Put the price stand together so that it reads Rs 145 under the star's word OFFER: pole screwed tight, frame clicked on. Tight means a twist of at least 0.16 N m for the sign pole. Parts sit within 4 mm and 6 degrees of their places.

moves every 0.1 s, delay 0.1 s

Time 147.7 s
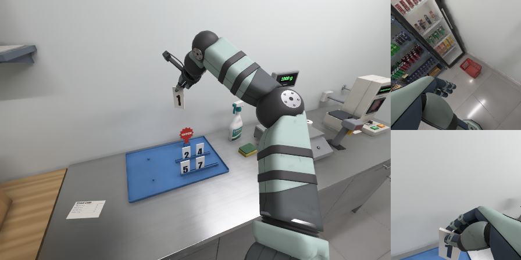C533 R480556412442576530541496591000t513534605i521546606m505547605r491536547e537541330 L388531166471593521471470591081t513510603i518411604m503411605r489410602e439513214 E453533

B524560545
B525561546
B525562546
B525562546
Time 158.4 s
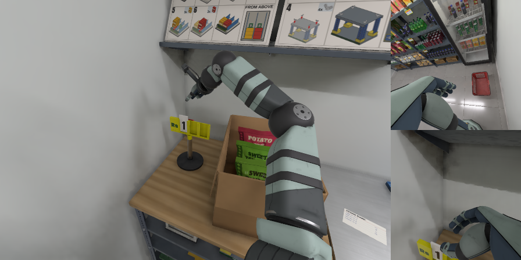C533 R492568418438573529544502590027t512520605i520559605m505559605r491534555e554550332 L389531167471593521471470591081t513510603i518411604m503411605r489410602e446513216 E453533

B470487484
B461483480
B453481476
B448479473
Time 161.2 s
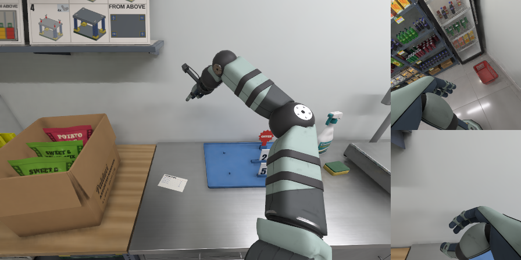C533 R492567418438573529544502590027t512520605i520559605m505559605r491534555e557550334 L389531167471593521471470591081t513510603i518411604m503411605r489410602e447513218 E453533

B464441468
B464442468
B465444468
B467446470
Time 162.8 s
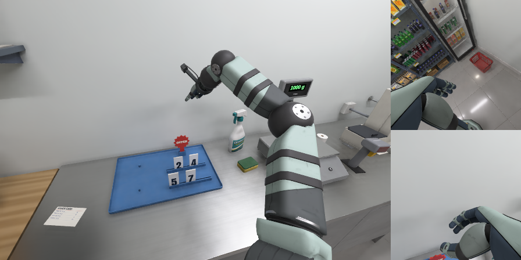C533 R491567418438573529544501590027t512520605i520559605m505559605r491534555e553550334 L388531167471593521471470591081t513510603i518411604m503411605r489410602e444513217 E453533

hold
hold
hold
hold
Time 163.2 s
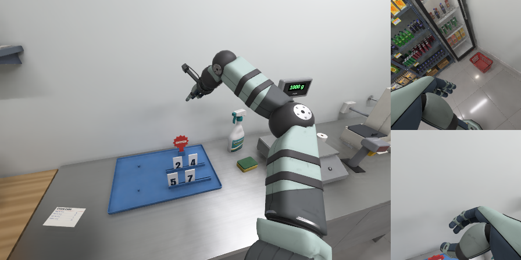C533 R491567418438573529544502590027t512520605i520559605m505559605r491534555e551550333 L389530167470593521471470591081t513510603i518411604m503411605r489410602e443513217 E453533

R500508497500498500500
R503518497500496500500
R505531498500492500500 L503499499
R505541498500488499500
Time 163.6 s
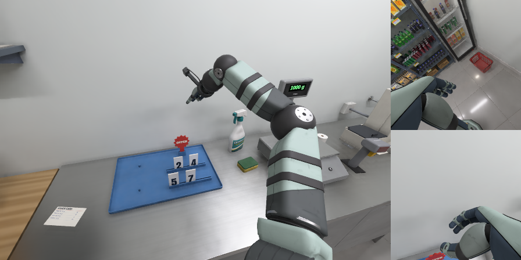C533 R492573418437573527540501591027t512520605i520559605m505559605r491534555e556555334 L389531167471593521471470591081t513510603i518411604m503411605r489410602e444513217 E453533

R505547497500485499500
R504549497501483499500
R504549496501482499500
R504547496500482499500
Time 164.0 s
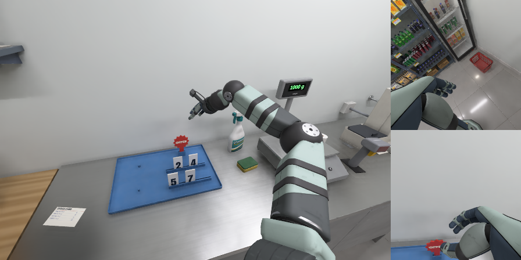C533 R493594417434574512519500598027t512520605i520559605m505559605r491534555e565568334 L389531167470593521471470591081t513510603i518411604m503411605r489410602e443513217 E453533

R504547497500482499500
R504548497500482499500
R505550497500483499500
R505549497500484499500
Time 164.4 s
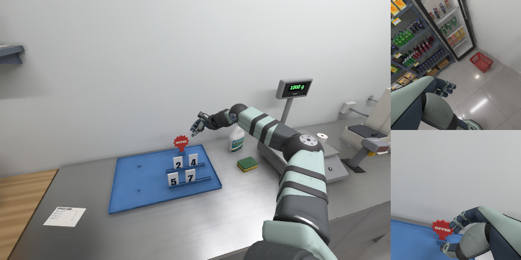C533 R495615416435576494492500600027t512520605i520559605m505559605r491534555e566574335 L389531167470593521471470591081t513510603i518411604m503411605r489410602e443513217 E453533

R503542497501487499500
R501534497501491499500
R500524497500496500500
R499516497
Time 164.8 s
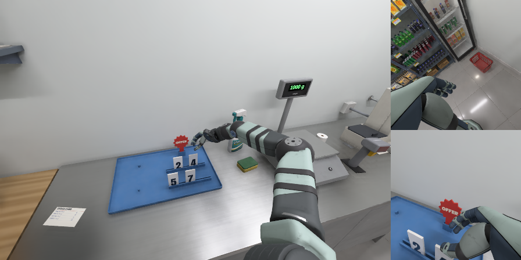C533 R496633415438577484474500597027t512520605i520559605m505559605r491534555e562577337 L389531167470593521471470591081t513510603i518411604m503411605r489410602e443513217 E453533

R499507497
hold
R500499499
R500499499
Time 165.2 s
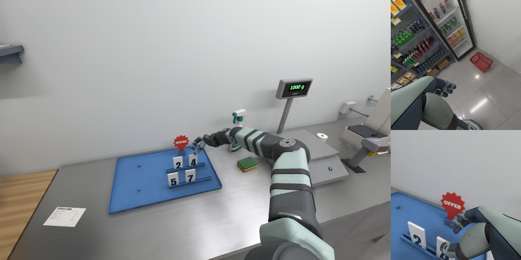C533 R496636415438577483474500597027t512520605i520559605m505559605r491534555e562578337 L389531167470593521471470591081t513510603i518411604m503411605r489410602e443513217 E453533

hold
R500499498t500503500i500498500m500498500
R501504498t500506500i500495500m500495500
R501509497m500494500
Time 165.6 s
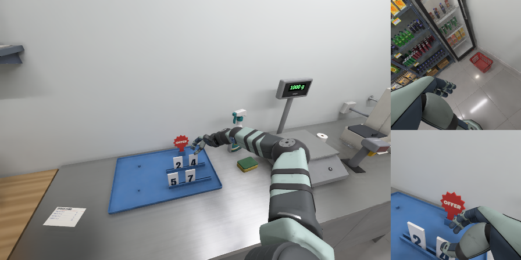C533 R496637415438577484475500597023t512522605i520557605m505557606r491534555e561578337 L389531167470593521471470591081t513510603i518411604m503411605r489410602e443513217 E453533

R500512497t500505500i500495500m500494500
R498512497t500505500i500495500m500494500
R497510498501500501500t500505500i500495500m500494500
R497508498t500506500i500495500m500494500
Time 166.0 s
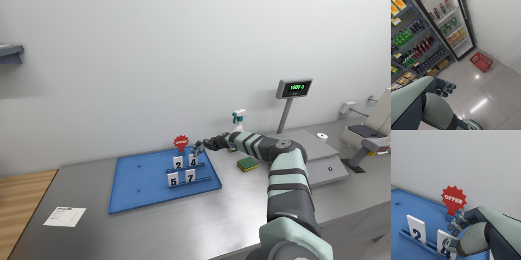C533 R495642414438577483474500597011t512528605i520551605m505550606r491534555e560579338 L389531167470593521471470591081t513510603i518411604m503411605r489410602e443513217 E453533

R498504498t500506500i500495500m500494500
Rt500506500i500495500m500494500
R501499498t500501499i500494500m500499499
Rt501506498i499498499m500497498
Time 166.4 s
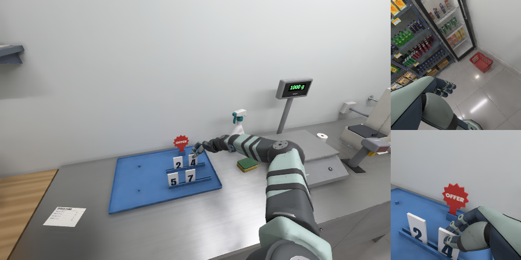C533 R494644414437576484475499597002t512531606i521546606m505546607r491534555e560580338 L389531167470593521471470591081t513510603i518411604m503411605r489410602e443513217 E453533

Rt501511496i499497498m500495497r500500499
Rt501515495i498496497m499493497r500500497
R500499498
Ri499496497
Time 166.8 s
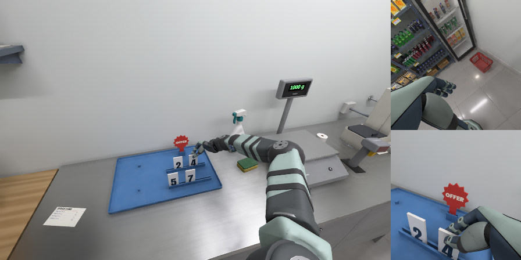C533 R495644414437576484475499597000t512532605i520546606m505545606r491534553e560580338 L389531167470593521471470591081t513510603i518411604m503411605r489410602e443513217 E453533

Rr500500498
Rr500500498
hold
Rr500501498
R500499499
hold
R501499499r500501498
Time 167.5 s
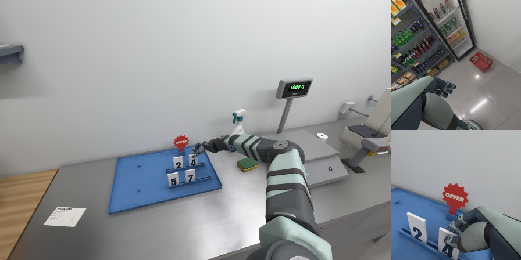C533 R495644414437576484474499597000t512533605i520546605m505546606r491535549e560580338 L389531167470593521471470591081t513510603i518411604m503411605r489410602e443513217 E453533

hold
hold
hold
R500491498
R500482498
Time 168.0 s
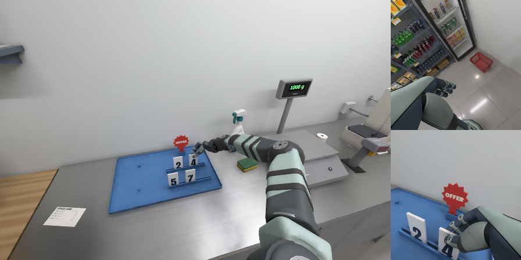C533 R495644414437576484475499597000t512533605i520546605m505546606r491536547e560580338 L389531167470593521471470591081t513510603i518411604m503411605r489410602e443513217 E453533

R499472499500500500500
R499467499
R498467502500501500500
R497469506500504500500
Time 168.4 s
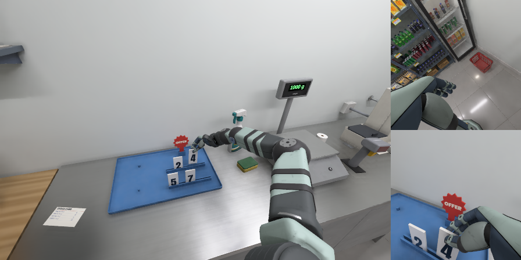C533 R495632415437576484475500597000t512533605i520546605m505546606r491536547e562576337 L389531167470593521471470591081t513510603i518411604m503411605r489410602e443513217 E453533

R495464512500507500500
R494456515499510501500
R494449510499513501500e493485501
R494445502499515501500
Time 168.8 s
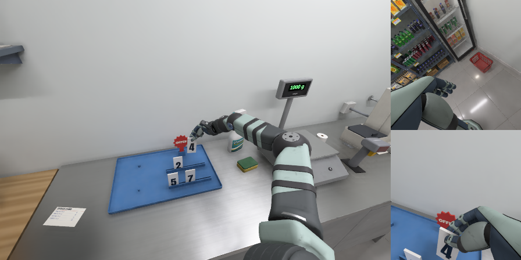C533 R493616421435575491487500599000t512533605i520546605m505546606r491536547e560570337 L389531167470593521471470591081t513510603i518411604m503411605r489410602e443513217 E453533

R494444496499516501500
R493443492500517501500
R492445489500517501500
R490444487499517501500
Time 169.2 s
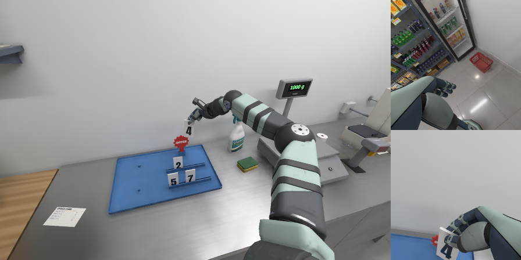C533 R490592420433574507512502599000t512533605i520546605m505546606r491536547e559561335 L389531167470593521471470591081t513510603i518411604m503411605r489410602e443513217 E453533

R489445487499516500500
R488446488499515500500
R489450489499513501500
R490456490500510501500
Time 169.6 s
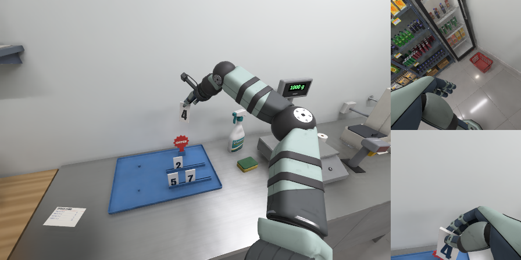C533 R485569416435573521534504594000t512533605i520546605m505546606r491536547e549547333 L389531167470593521471470591081t513510603i518411604m503411605r489410602e443513217 E453533

R493467492500507500500
R496477494500504500500
R498489497500502500500
hold
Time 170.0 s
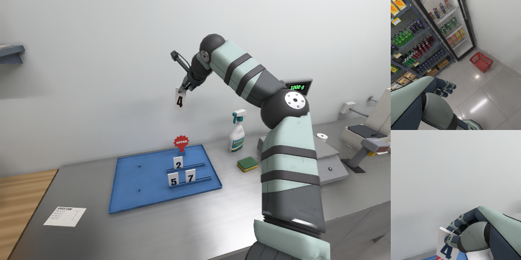C533 R483556413437573527543504590000t512533605i520546605m505546606r491536547e543540330 L389531167470593521471470591081t513510603i518411604m503411605r489410602e444513217 E453533

hold
hold
R501499498
hold
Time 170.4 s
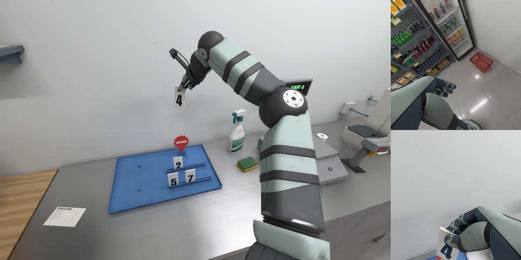C533 R483556413437573527543504590000t512533605i520546605m505546606r491536547e543540330 L389531167470593521471470591081t513510603i518411604m503411605r489410602e443513217 E453533

hold
R501499498
R501499498
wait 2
B501502501
B505508505
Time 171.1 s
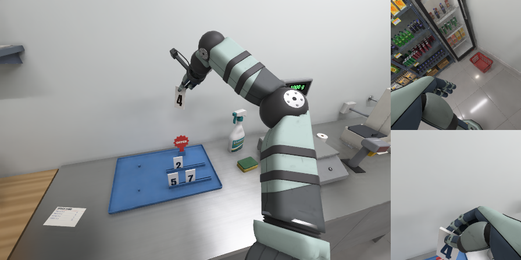C533 R483556413437573527543504590000t512533605i520546605m505546606r491536547e543540330 L389531167470593521471470591081t513510603i518411604m503411605r489410602e443513217 E453533

B511518511
B516527517
B520536523
B524543528
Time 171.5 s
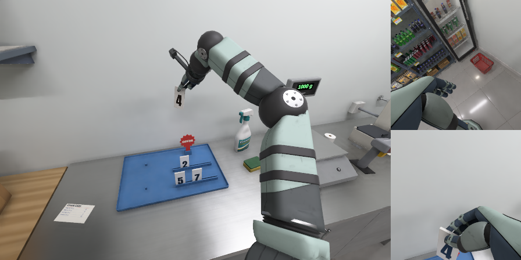C533 R481556413436572527543505590000t512533605i520546605m505546606r491536547e536540329 L388530167470593521471470591081t513510603i518411604m503411605r489410602e438513214 E453533

B528550531
B531554534
Rt500512496i499494498r500501499 B532557536
B532558537
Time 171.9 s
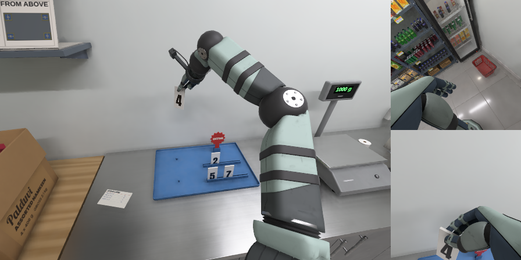C533 R482556413437573527543504590000t512533605i520546605m505546606r491536547e538540329 L388531167470593521471470591081t513510603i518411604m503411605r489410602e440513215 E453533

B533558537
B532556536
B530554534
B527549531
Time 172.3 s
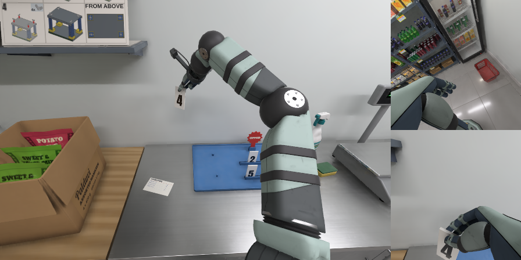C533 R483556413437573527543504590000t512533605i520546605m505546606r491537547e539540329 L389531167471593521471470591081t513510603i518411604m503411605r489410602e441513215 E453533

B524542527
B520535522
B515527517
B510517511
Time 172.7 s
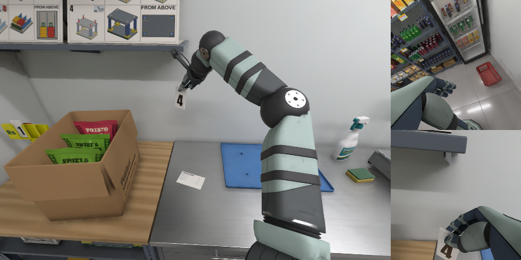C533 R483556413437573527543504590000t512533605i520546605m505546606r491537547e543540330 L389531167471593521471470591081t513510603i518411604m503411605r489410602e444513217 E453533

B505508505
B504503503
B509503505
B517505509
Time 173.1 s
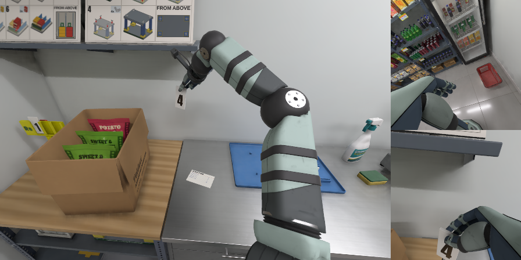C533 R483556413437573527543504590000t512533605i520546605m505546606r491537547e542540331 L389531167470593521471470591081t513510603i518411604m503411605r489410602e443513218 E453533

B525509514
B532513518
B538515522
B543517525
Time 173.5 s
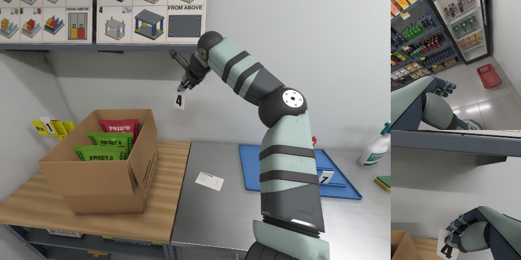C533 R482556413437573527543504590000t512533605i520546605m505546606r491537547e538540331 L388531167470593521471470591081t513510603i518411604m503411605r489410602e439513217 E453533

B548519528
B551521529
B553521531
B554522532
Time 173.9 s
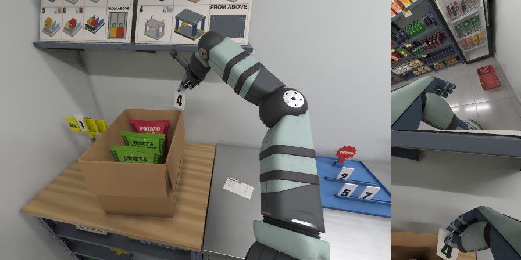C533 R482556413437573527543504590000t512533605i520546605m505546606r491537547e542540330 L388531167470593521471470591081t513510603i518411604m503411605r489410602e443513217 E453533

Rt502513495m500493496 B554522532
B553522531
B551520530
B548519528
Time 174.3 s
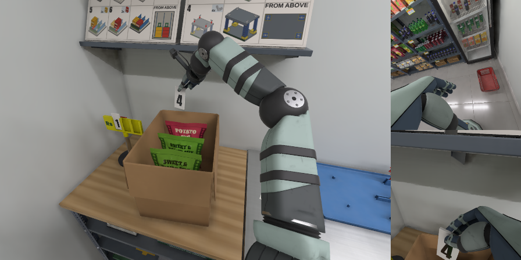C533 R483556413437573527543504590000t512533605i520546605m505545606r491537547e540540331 L389531167471593521471470591081t513510603i518411604m503411605r489410602e441513217 E453533

B544517525
B539515522
B533513519
B526511515
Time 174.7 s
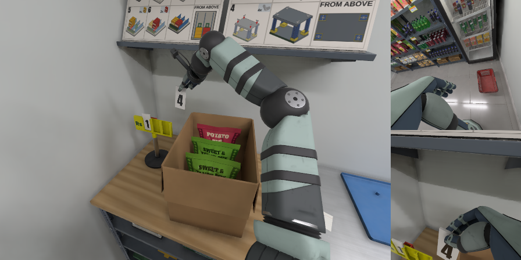C533 R483556413437573527543504590000t512533605i520546605m505545606r491537547e542540330 L389531167471593521471470591081t513510603i518411604m503411605r489410602e443513217 E453533

B519507511
B511504507
hold
hold
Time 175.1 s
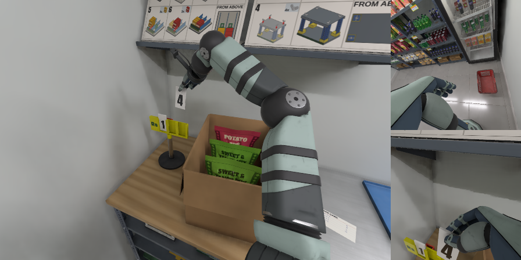C533 R484556413437573527543504590000t512533605i520546605m505545606r491537547e545540330 L389531167471593521471470591081t513510603i518411604m503411605r489410602e445513216 E453533

hold
hold
hold
hold
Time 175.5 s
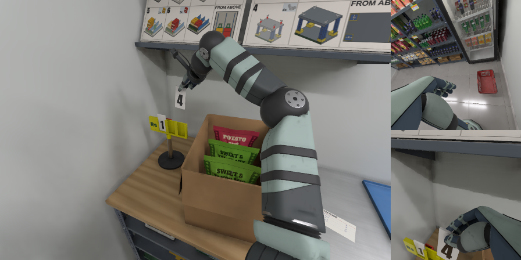C533 R483556413437573527543504590000t512533605i520546605m505545606r491537547e542540330 L389531167470593521471470591081t513510603i518411604m503411605r489410602e442513217 E453533

hold
hold
hold
Rt501512496i498494497
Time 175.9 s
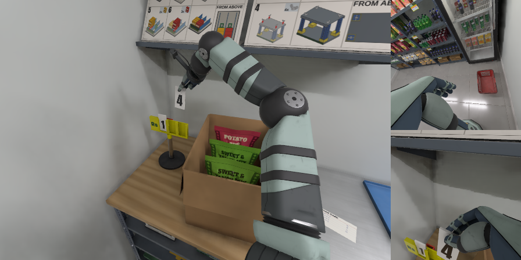C533 R483556413437573527543504590000t512533605i520546605m505545606r491537547e543540330 L389531167470593521471470591081t513510603i518411604m503411605r489410602e444513217 E453533

R499501499
R495505503500500499500
R490510508
R485515513500499498500
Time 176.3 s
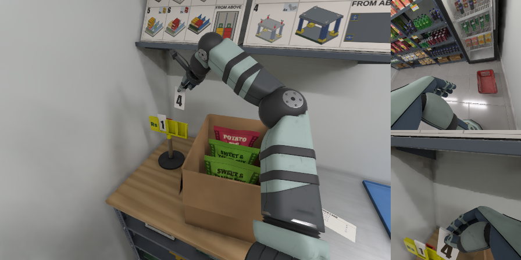C533 R481558415437573527543504590000t512532605i520546605m505545605r491537547e540541331 L389531167470593521471470591081t513510603i518411604m503411605r489410602e443513217 E453533

R481520517499498496500
R479523520499498496500
R479524520500499496500
R484522516500499497500
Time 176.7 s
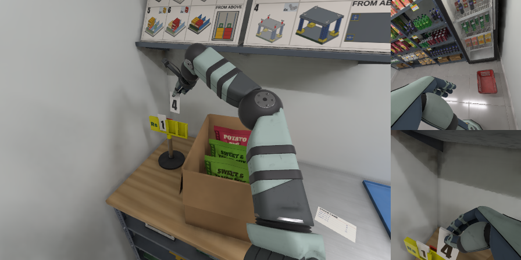C533 R473568423441577524541503591000t512532605i520546605m505545605r491537547e526544334 L389531167470593521471470591081t513510603i518411604m503411605r489410602e443513217 E453533

R489518510500499498500
R496514504
R500511499
hold
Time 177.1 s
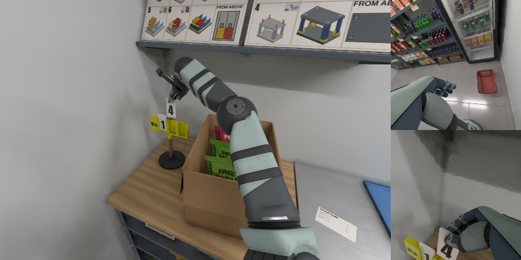C533 R469576427443579523540502592000t512532605i520546605m505545605r491537547e522548335 L389531167471593521471470591081t513510603i518411604m503411605r489410602e444513217 E453533

hold
R500499498
hold
hold
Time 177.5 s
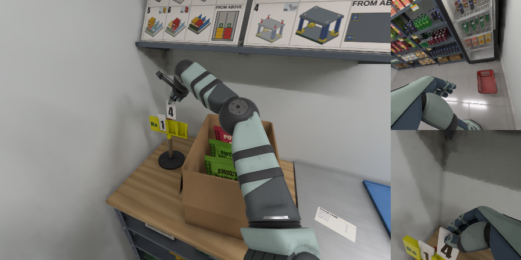C533 R469577427443578523540502592000t512532605i520546605m505545605r491537547e522548336 L389531167470593521471470591081t513510603i518411604m503411605r489410602e443513217 E453533

hold
R502500497501499499500
R502502495502498499500
R500504495503498499500
